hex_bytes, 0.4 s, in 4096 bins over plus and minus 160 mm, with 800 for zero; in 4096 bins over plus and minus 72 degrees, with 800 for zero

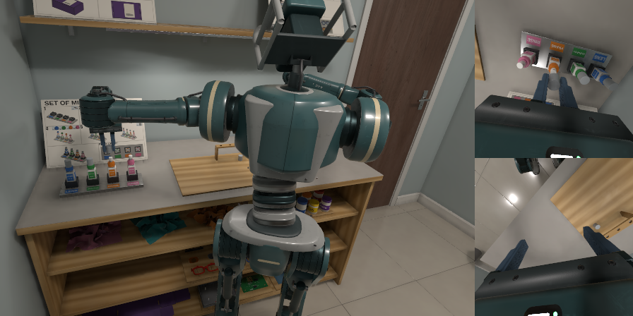R 228 407 1161, 0 100 0, -99 0 17, 110. L -463 502 1021, 0 100 0, -93 0 -37, 21. Base. Camera 663, 3 44 90, 100 -8 0

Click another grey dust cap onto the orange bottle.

8008008008008008000007FF805872803805806FEE800800800
